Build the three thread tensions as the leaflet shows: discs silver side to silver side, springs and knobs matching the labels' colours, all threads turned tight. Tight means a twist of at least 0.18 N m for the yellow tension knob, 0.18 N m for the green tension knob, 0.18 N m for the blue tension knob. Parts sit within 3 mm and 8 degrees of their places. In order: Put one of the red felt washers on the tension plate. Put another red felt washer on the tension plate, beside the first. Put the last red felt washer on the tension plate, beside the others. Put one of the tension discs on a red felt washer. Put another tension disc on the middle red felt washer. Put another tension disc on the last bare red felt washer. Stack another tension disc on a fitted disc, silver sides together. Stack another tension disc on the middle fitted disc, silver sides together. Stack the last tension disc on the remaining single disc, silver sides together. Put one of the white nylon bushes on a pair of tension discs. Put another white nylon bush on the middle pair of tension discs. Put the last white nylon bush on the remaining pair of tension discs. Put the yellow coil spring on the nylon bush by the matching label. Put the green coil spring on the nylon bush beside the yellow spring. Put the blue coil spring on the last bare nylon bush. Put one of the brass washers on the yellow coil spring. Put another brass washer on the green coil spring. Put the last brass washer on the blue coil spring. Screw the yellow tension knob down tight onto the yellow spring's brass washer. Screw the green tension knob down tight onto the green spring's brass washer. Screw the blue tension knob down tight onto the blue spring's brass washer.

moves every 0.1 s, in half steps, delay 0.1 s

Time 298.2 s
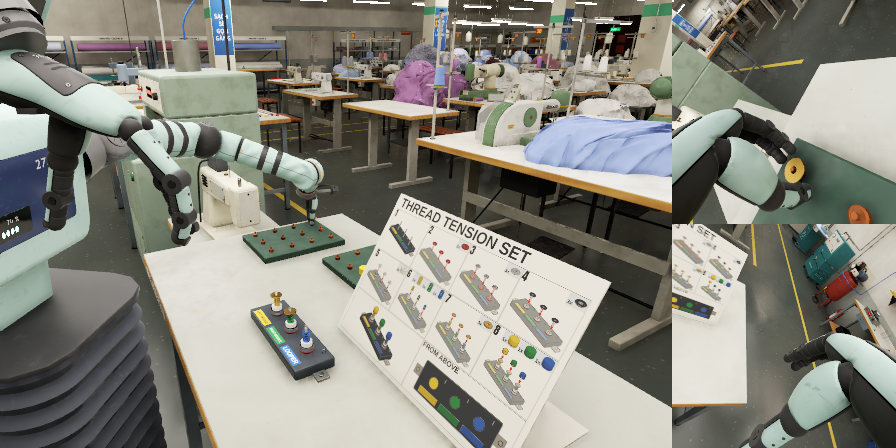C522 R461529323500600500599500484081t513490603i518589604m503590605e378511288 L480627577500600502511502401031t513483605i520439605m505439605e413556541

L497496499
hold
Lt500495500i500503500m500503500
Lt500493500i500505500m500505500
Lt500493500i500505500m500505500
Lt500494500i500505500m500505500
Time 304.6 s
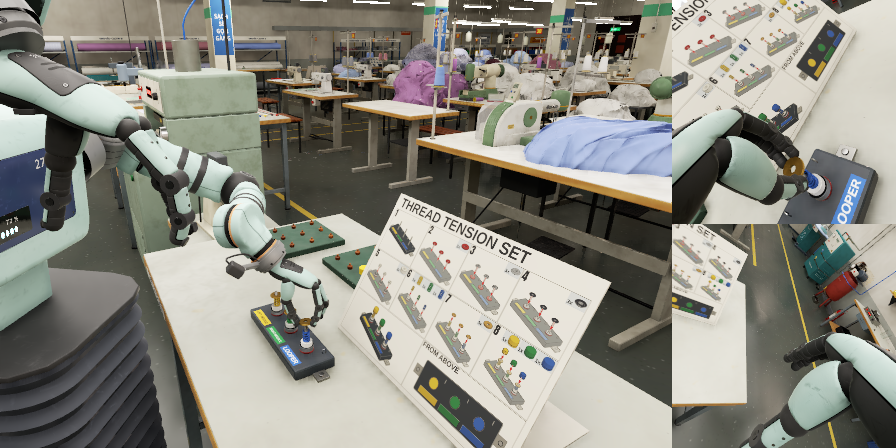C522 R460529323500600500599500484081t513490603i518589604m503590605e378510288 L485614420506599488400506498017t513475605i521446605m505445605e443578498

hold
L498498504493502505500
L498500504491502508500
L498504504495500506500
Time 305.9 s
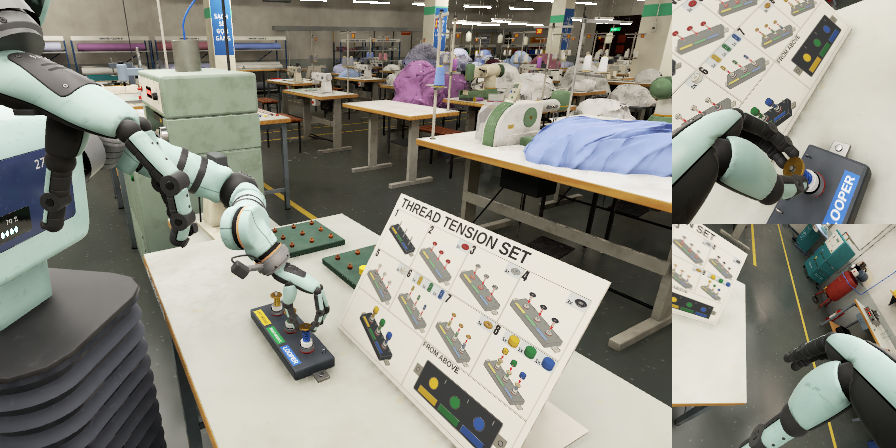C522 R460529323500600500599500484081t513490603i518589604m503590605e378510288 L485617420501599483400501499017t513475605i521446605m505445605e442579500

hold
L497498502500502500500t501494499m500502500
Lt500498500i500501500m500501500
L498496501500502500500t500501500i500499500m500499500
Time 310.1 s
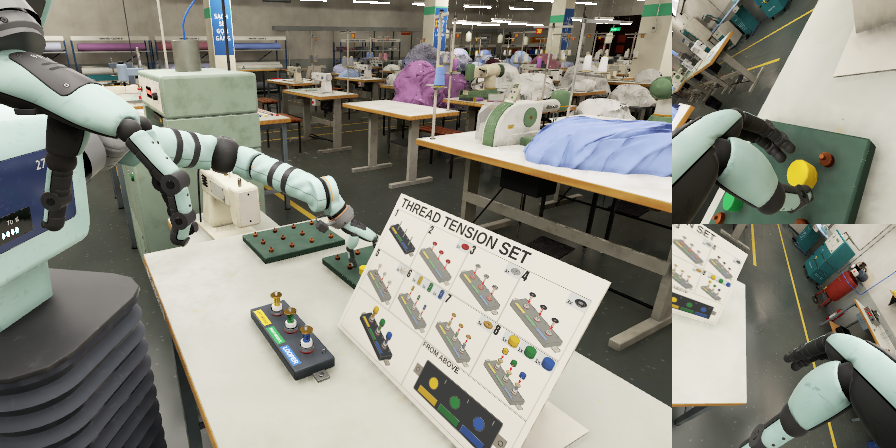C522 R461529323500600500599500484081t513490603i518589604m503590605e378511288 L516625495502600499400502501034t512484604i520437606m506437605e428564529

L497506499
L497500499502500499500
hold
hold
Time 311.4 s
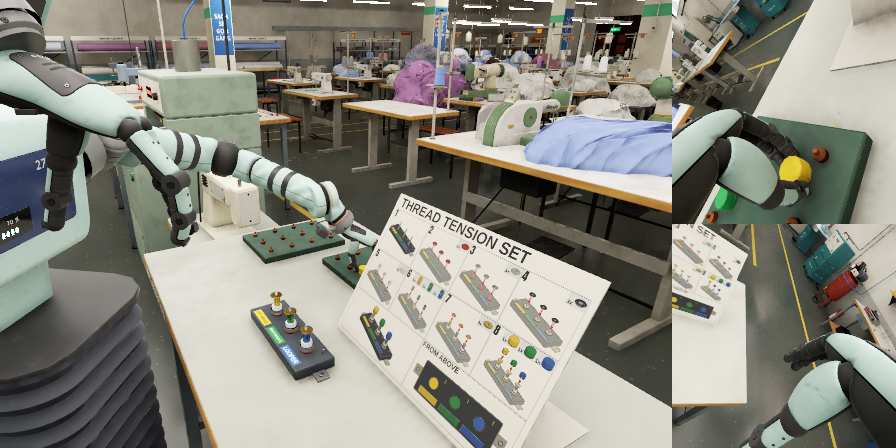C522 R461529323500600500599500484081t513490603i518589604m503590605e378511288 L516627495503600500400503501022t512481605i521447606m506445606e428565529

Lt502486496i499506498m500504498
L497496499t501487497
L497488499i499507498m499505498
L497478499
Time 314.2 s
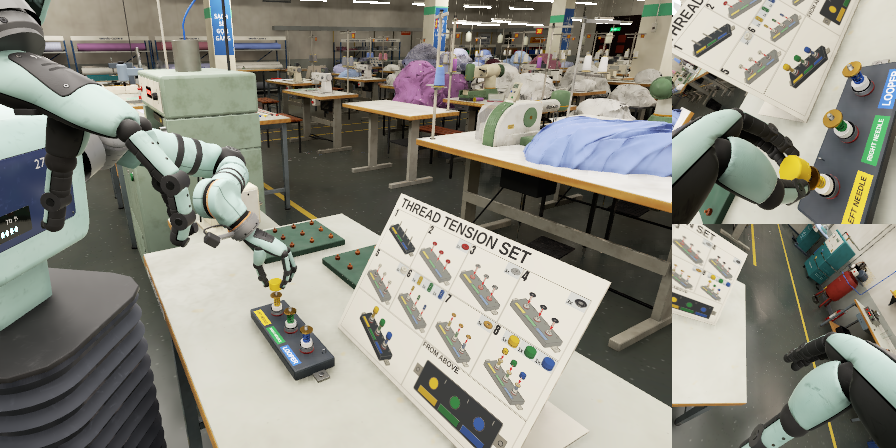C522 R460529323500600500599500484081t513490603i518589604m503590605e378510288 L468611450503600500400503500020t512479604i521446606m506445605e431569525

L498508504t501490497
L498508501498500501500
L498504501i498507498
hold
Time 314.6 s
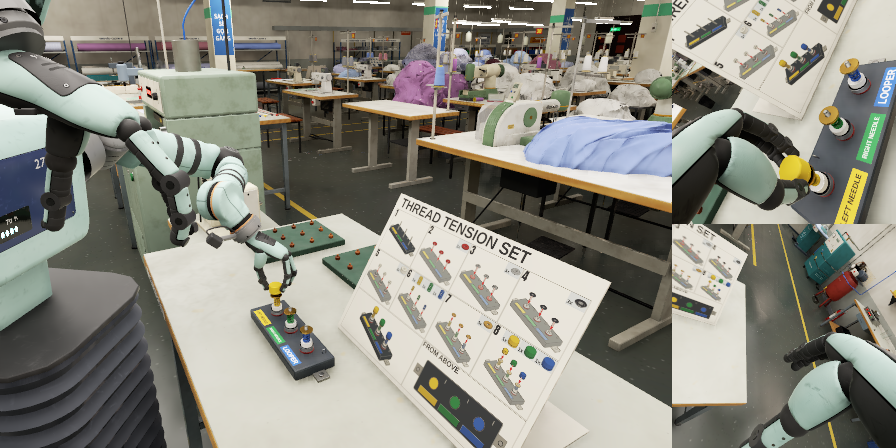C522 R460529323500600500599500484081t513490603i518589604m503590605e378510288 L468614450500600497400500500020t512478604i521446606m505446606e430569525

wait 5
L497496502
hold
Lm500504498
Lt502489498m500505498
Li499508498
Li499508497
L497498502
hold
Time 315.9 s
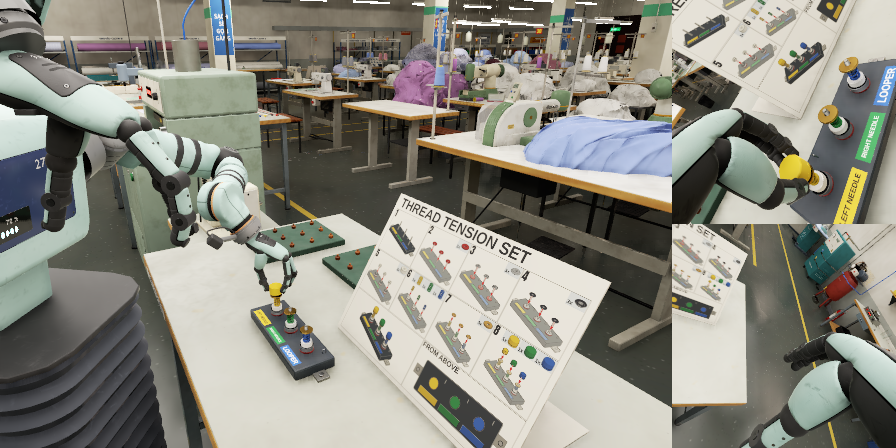C522 R461529323500600500599500484081t513490603i518589604m503590605e378510288 L468614450500600497400500500019t513478604i520446606m505446605e429569526

hold
L497498502500510500500
L497498502500528500500
L497498502500552500500
L497498502500578500500t499489497i499509498
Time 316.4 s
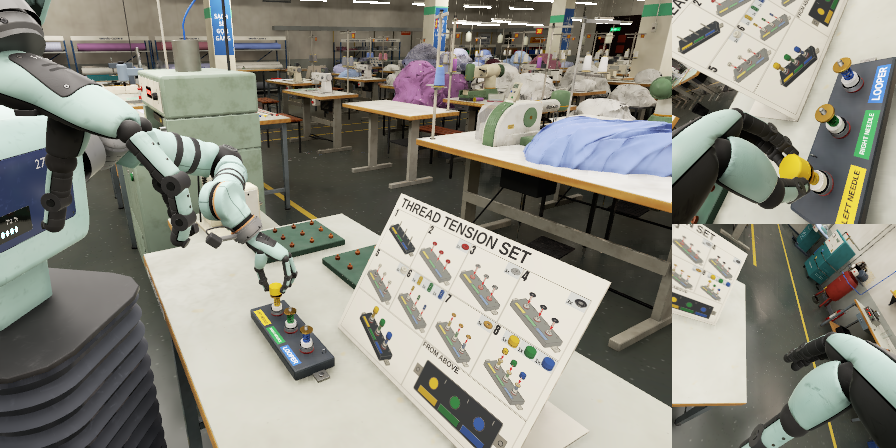C522 R461529323500600500599500484081t513490603i518589604m503590605e378510288 L468614450499600497401500515019t514477604i520445606m505446605e427566529

L496498501500594500500
L496500501500598500500
L497500502498598501500
L497498502498598501500
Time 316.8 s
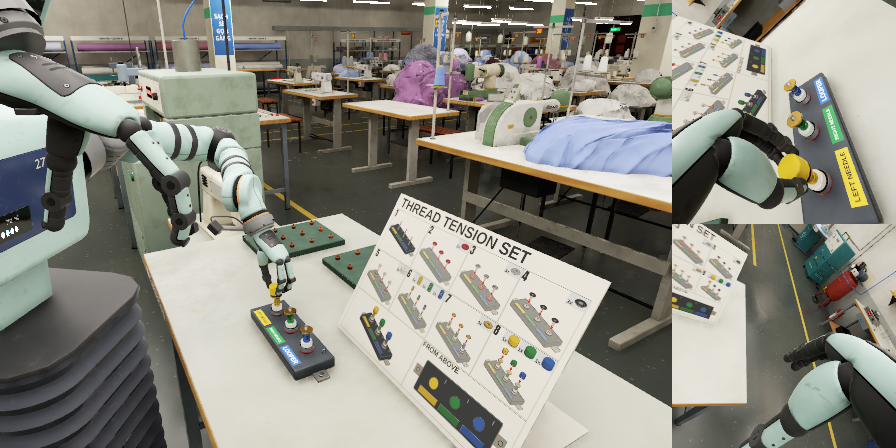C522 R461529323500600500599500484081t513490603i518589604m503590605e378510288 L468614450497600499434499575019t511477604i521445606m505445605e425554535

L498498501497598499500
L498498501498598501500t503491497i498510497
L498498501498598501500
L498498501500598500500
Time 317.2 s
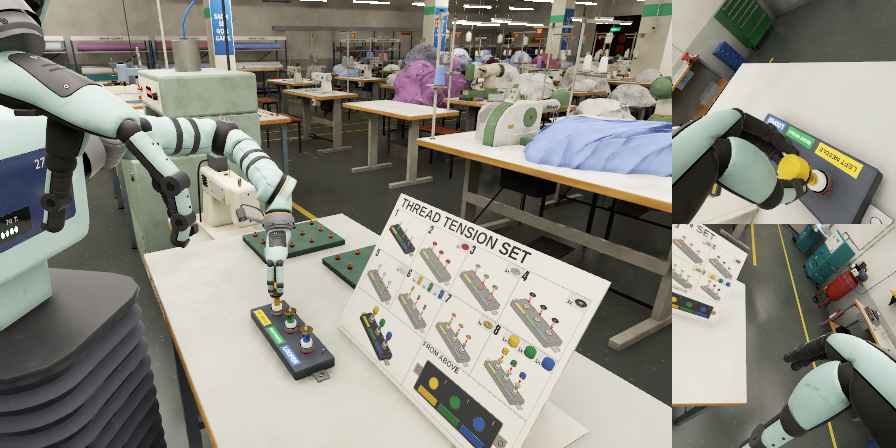C522 R460529323500600500599500484081t513490603i518589604m503590605e378510288 L468614450497600501501499600019t511477604i520446606m505445605e431555529

L497498502500598500500
L497498502500596500500
L497498502500596500500
L497498502502598499500
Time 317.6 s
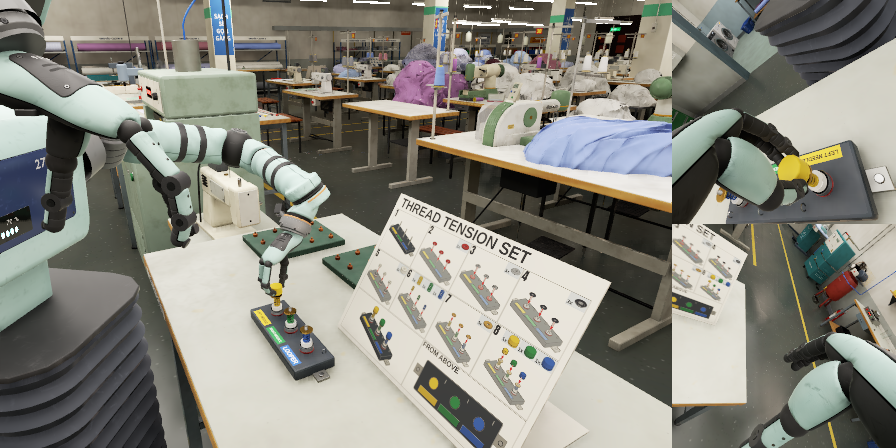C522 R461529323500600500599500484081t513490603i518589604m503590605e378510288 L468614450498600501569501573019t512478604i520446606m505446605e442558517

L497498502503598498500t502490498i499507498m501503498
L497498502502596499500t502491499i499506499m501502499
L498498504502574499500
L498498504502536499500t502490498i499506498
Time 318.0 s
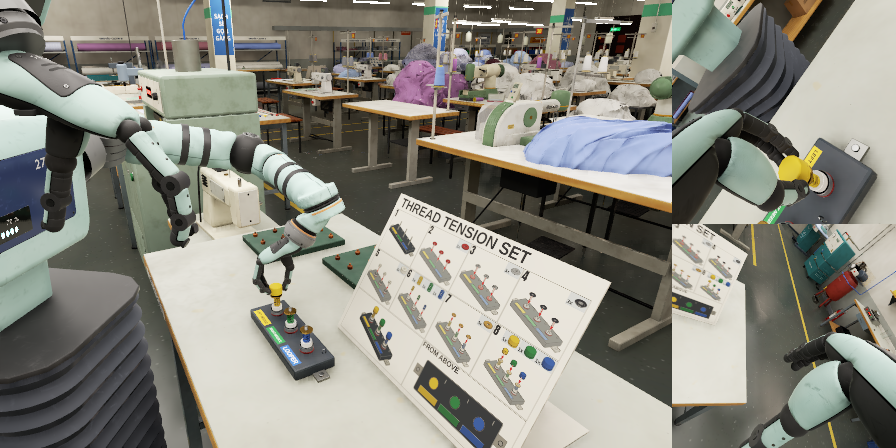C522 R461529323500600500599500484081t513490603i518589604m503590605e378510288 L468614450500600502600500509020t512479604i520447606m506446605e449557504

L498498504t501491498
hold
Lt501489497m500503499
L499498503498496501500t501494499i500503499m500501499
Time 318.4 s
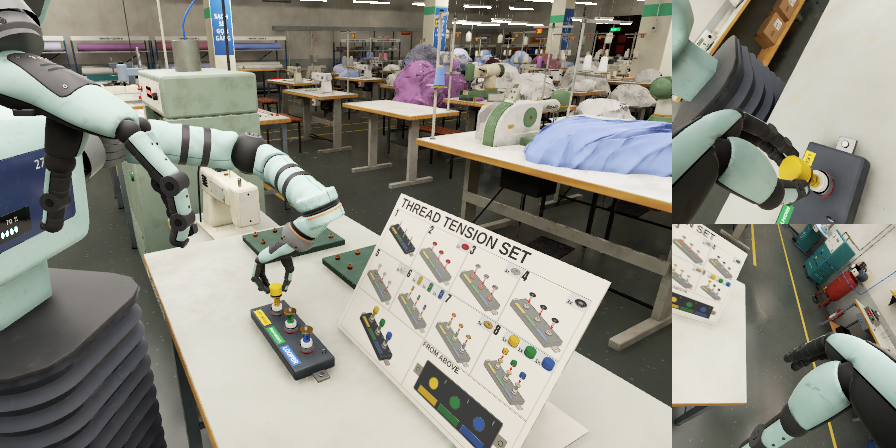C522 R460529323500600500599500484081t513490603i518589604m503590605e378510288 L468614450500600503600500500020t512479604i520447606m506446605e450557503

L501496504495494503500t501500500i500500501m500501500
L501496504495470503500t500501500i500499500m500499500
L498498504497428502500t500502500i499499500m500499500
L498498504498402501500t500503500i499498499m500498499
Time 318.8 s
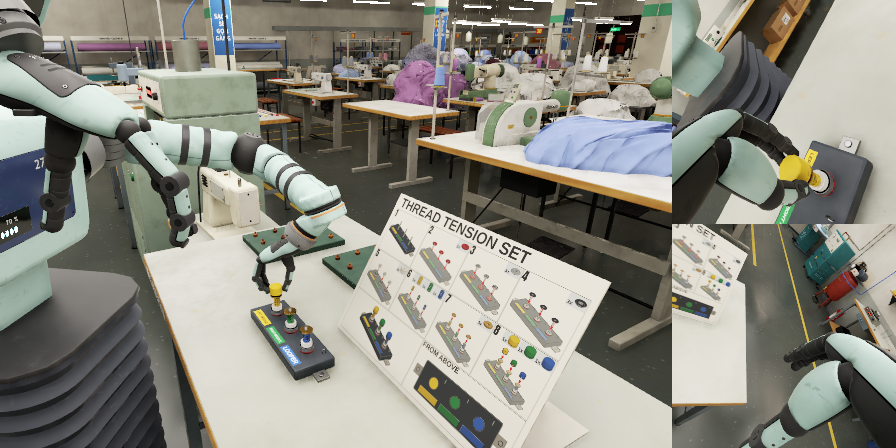C522 R461529322500600500599500484081t513490603i518589604m503590605e378510288 L468614450498600500598502517023t512480604i520445606m506444605e447558509

L498498504500394500500t501503500i500497500m500498500
L499496503500392500500t501502500m500498500e447496575
L498496501497392499500i500499500m500499500
L498496501497392499500
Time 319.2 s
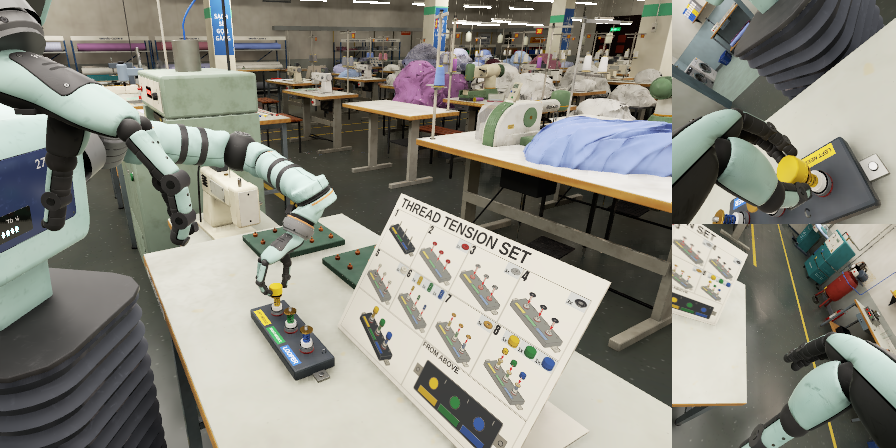C522 R460529323500600500599500484081t513490603i518589604m503590605e378511288 L468614451498600499557502582028t513483604i520442606m506441605e436558524

L498496501497392499500t500499500i500499500
L498498501499396498500i500498500
L498498501499400498500
L497496499497402499500
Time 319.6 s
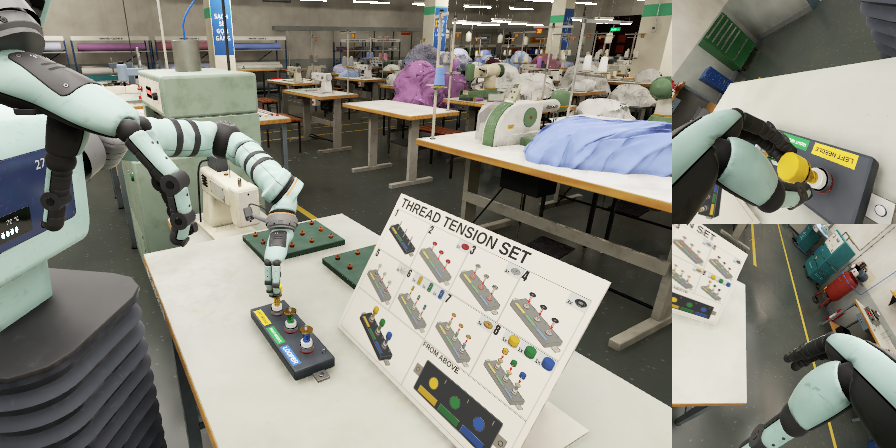C522 R460529323500600500599500484081t513490603i518589604m503590605e378511288 L468615451500600500481500598029t513482604i520440606m506441605e427552534

L496496498497404499500e480528509
L496496498498402497500
L497496499498396497500
L500494500498392497500
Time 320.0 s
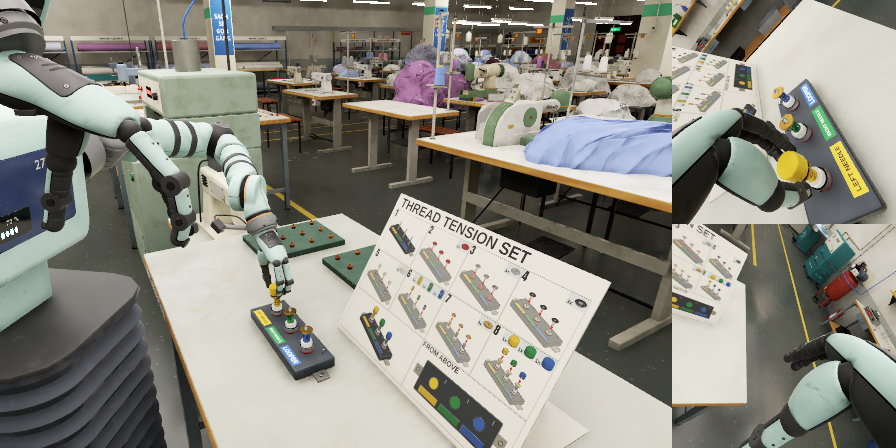C522 R461529323500600500599500484081t513490603i518589604m503590605e378511288 L468615451500600499420501560029t513482604i520440606m506441605e424561533

L500494500501392497500
L499494498501394497500
L499496498501400497500
L498496497502408499500e551530419
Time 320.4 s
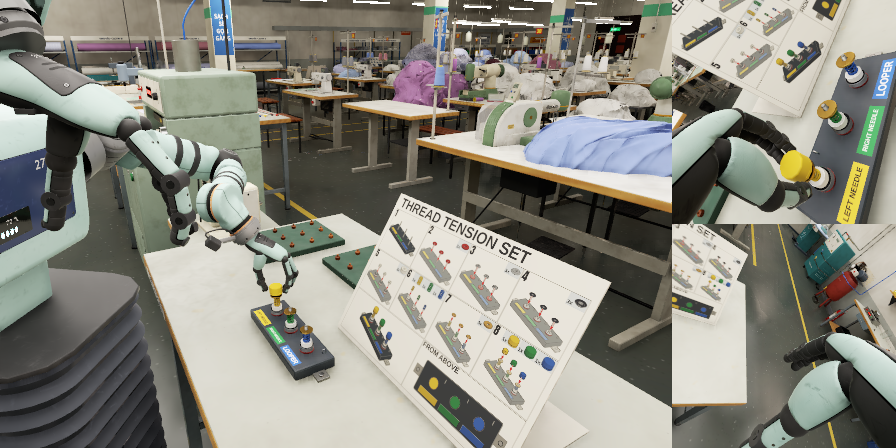C522 R461529323500600500599500484081t513490603i518589604m503590605e378511288 L468615451501600499401501484029t513482604i520440606m506441605e432576519

L498494497503438498500m500499500
hold
L500496500502494499500
Lt500499500
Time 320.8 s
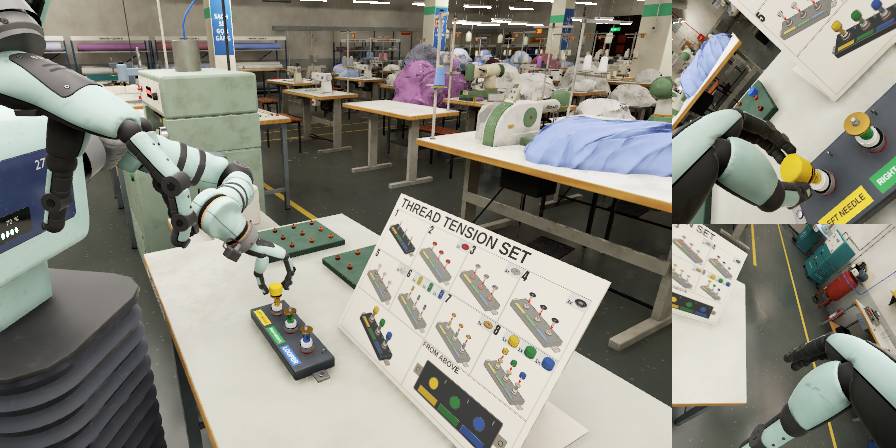C522 R461529323500600500599500484081t513490603i518589604m503590605e378511288 L468614450502600501413503450029t513482604i520440606m506440605e438575512

hold
Li500503499m499501500
L498496501500504500500t500495500i500506499m499505500
L497496499500508500500
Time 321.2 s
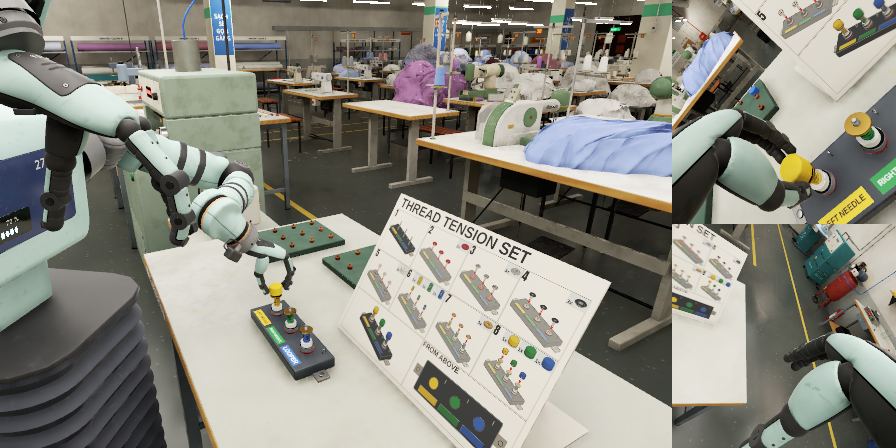C522 R460529323500600500599500484081t513490603i518589604m503590605e378511288 L468614450502600501413503450027t513481604i520442605m505441605e438575512

L497496499500516500500t500498500m500505500
L497498502500528500500t501491498i499504499m500503499
L497498502498554501500t502477492i498511497m500509496
L497498502498582501500t503466484i498517494m499514493
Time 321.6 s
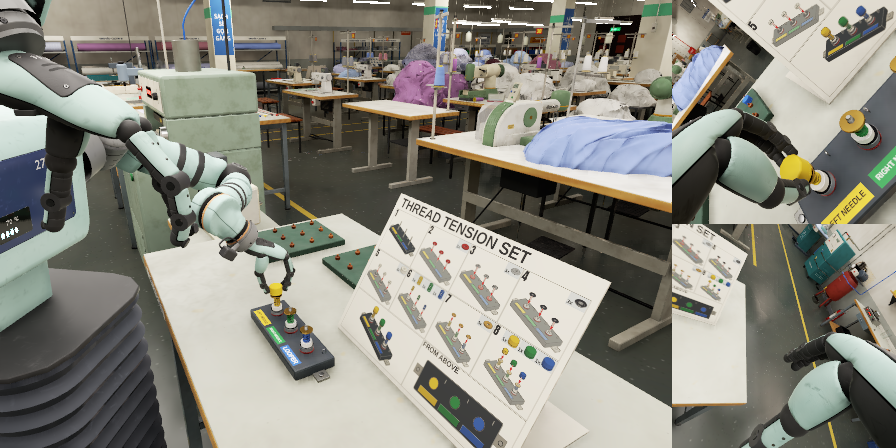C522 R461529323500600500599500484081t513490603i518589604m503590605e378511288 L468614450502600501406502466020t514477604i520444605m505445605e433577517

L498496501499600498500t502468485e458440580
L498496501498604497500i498518494m500515493
L498496501497604499500t501471487i497516494m501514494
L498498501498604501500t501474489i497514495m501513494
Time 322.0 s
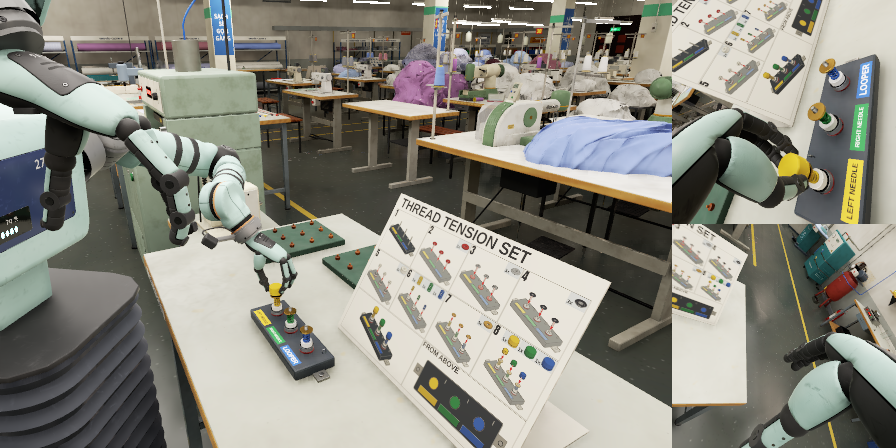C522 R460529323500600500599500484081t513490603i518589604m503590605e378511288 L468614450502600500408502538017t514475604i521445605m504445605e424563532

L497498502498600501500t501478492i498512496m500511496
L498496504498596501500t501482494i499510497m500509497
L499496503498596501500t501485496i499508498m500508498
L499498503498598501500t501487496m500507498
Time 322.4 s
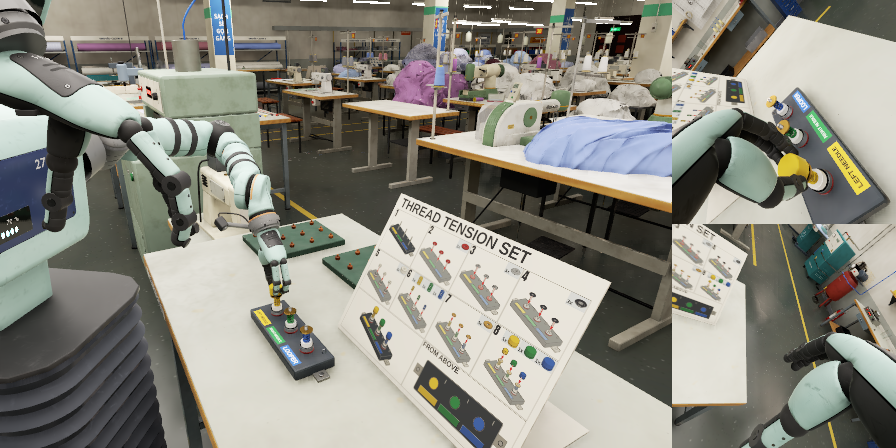C522 R461529323500600500599500484081t513490603i518589604m503590605e378511288 L468614450501600499459501591018t513475604i521445605m505444605e426552534

L498496501498600501500t500488497
L498496501498604501500t500490497i498507498m500507498
L498498501498604501500t500489497i498508498m500508497
L498496501498602501500
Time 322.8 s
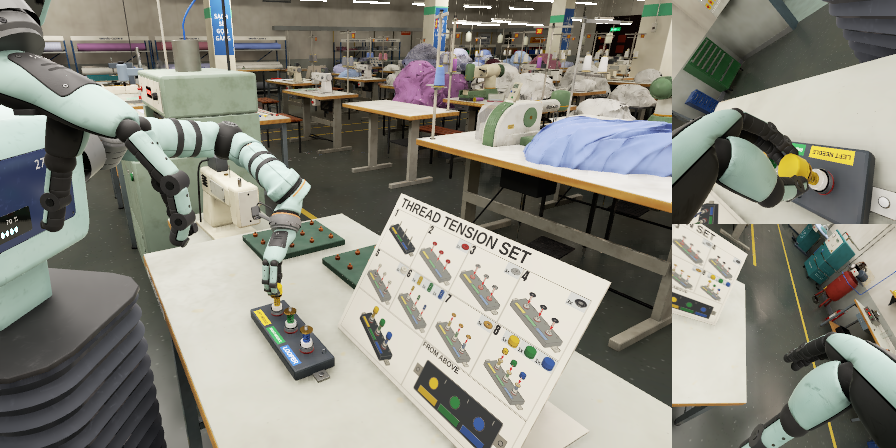C522 R461529323500600500599500484081t513490603i518589604m503590605e378511288 L468614450500600498534502594019t513476604i520445605m505444605e435557526

L497496499501600502500t501486496m500509497
L497498499503600501500t501485495i499509497
L497498502502602499500m500508497
L497496502502602499500t501485496i499507498
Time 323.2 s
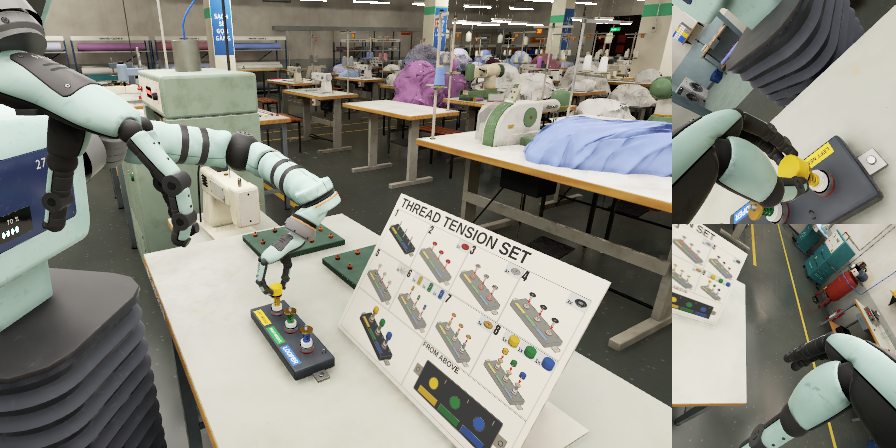C522 R461529323500600500599500484081t513490603i518589604m503590605e378510288 L468614450497600498590503544018t513476604i520446605m505445605e446558511

L498496501502576499500
L498496501502534499500t502483495i499507498
hold
Lt500485495
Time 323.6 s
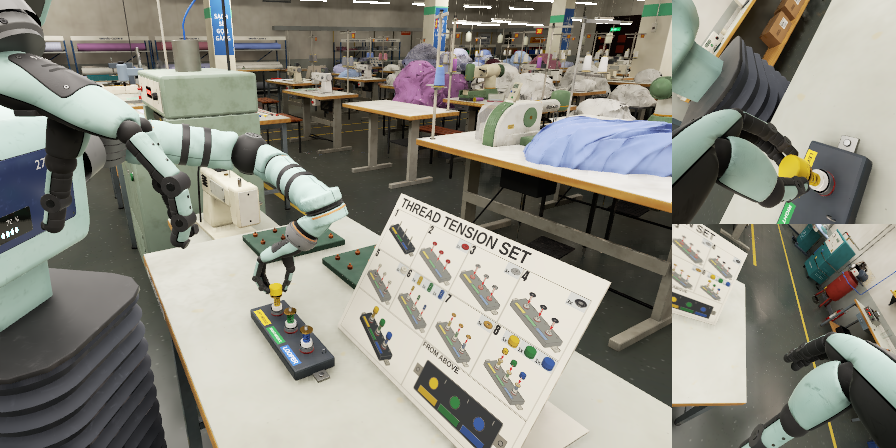C522 R461529323500600500599500484081t513490603i518589604m503590605e378511288 L468614450497600499600503501018t513477604i520446605m505445605e450557504

Lt500486496i499506498m500506497
L497496502502496499500t500493498i500503499m500503499
L497496502502492499500t501500500i500499500m500500501
L497496502500466500500t500501500m500499500
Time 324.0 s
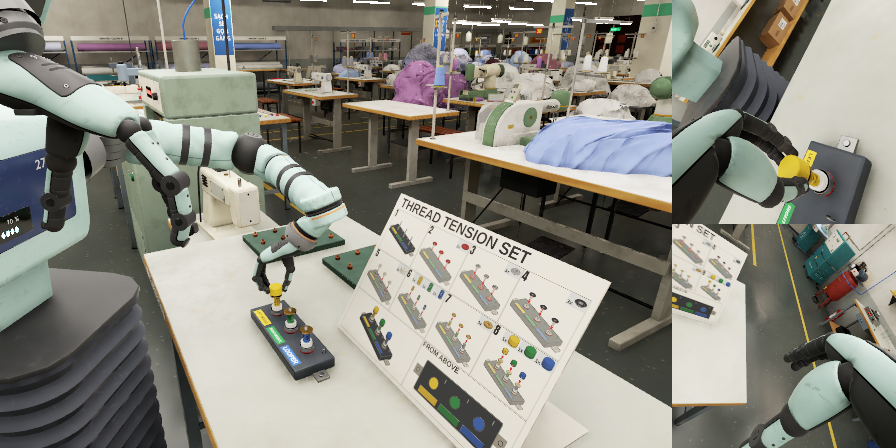C522 R461529323500600500599500484081t513490603i518589604m503590605e378511288 L468614450498600500600502503019t513477604i520446605m505445605e449557504

L497498502500426500500t500501500i500498500m500499500
L497498502500402500500t500501500i500498500m500498499
L498498504498396501500t501502500i500497500m500497500
L498498504497394499500e448496572
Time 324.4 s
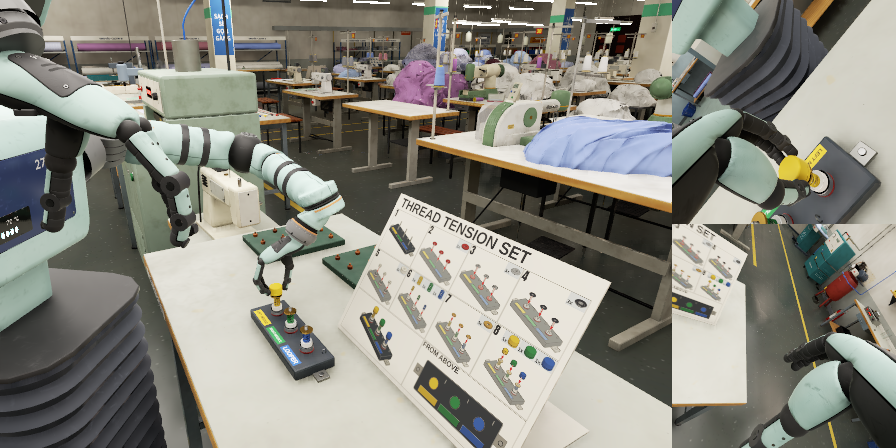C522 R461529323500600500599500484081t513490603i518589604m503590605e378511288 L468614450498600499583502556024t512480605i520443605m505443605e441559517

L498496501499394498500
L500496500499394498500i500499500
L498498501497394499500
L498498501497396499500t499500500
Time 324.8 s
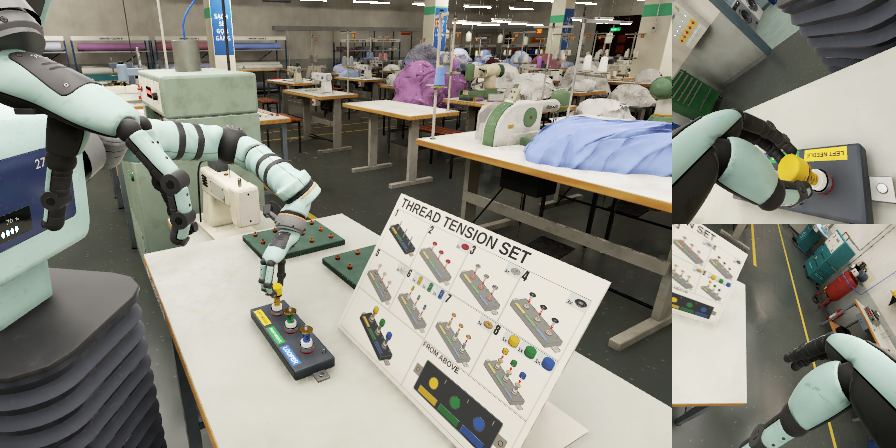C522 R460529323500600500599500484081t513490603i518589604m503590605e378510288 L468614451500600499517501599028t513481605i520441605m505441605e430554531

L496498501499400498500
L494496499499404498500e475506517
L494496499497402499500
L499496498499398498500e489562495
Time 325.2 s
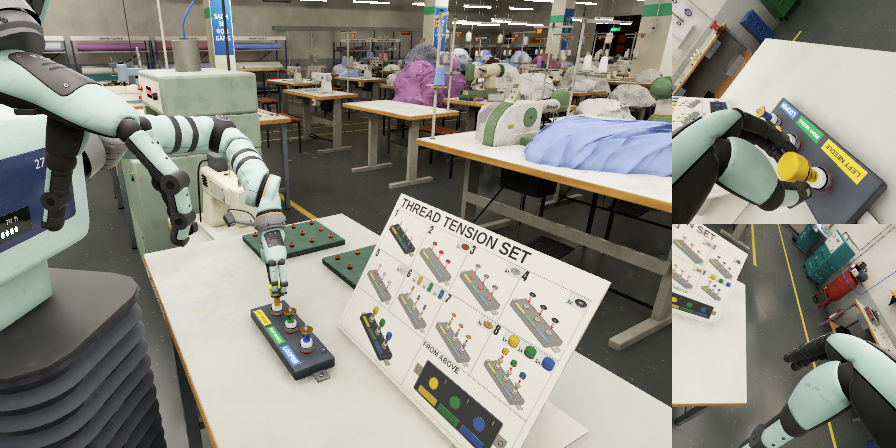C522 R460529323500600500599500484081t513490603i518589604m503590605e378511288 L468615451500600500445500584028t513481605i520440605m505440606e424555535

L501496497498396497500
L500496500499392496500
L500496500501392497500
L499496498502396499500e547566420
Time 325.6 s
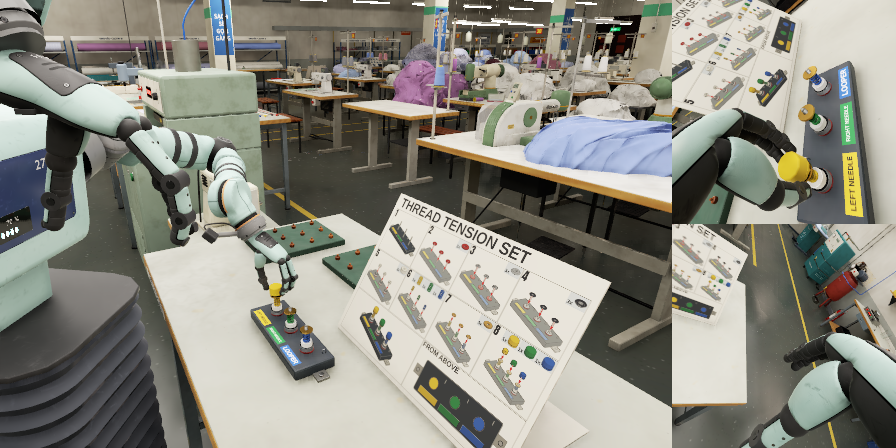C522 R460529323500600500599500484081t513490603i518589604m503590605e378511288 L468615451501600499402501519028t512481605i520441605m505440606e428570527

L497496499503400498500e553544415
L499494498503412498500e558510422
L501494497503448498500
L499496498503482498500
